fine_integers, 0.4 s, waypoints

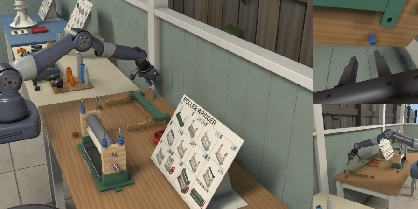R 807 192 92, 45 20 -87, -42 91 -1, 36. Base. Camera 11 -1729 898, 36 84 -41, 92 -39 -1
80749,19174,9250,-5741,25658,1416,3598,0,0,0

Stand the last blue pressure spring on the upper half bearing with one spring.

80757,18987,9289,-5735,25654,1428,3598,-15,2904,-19
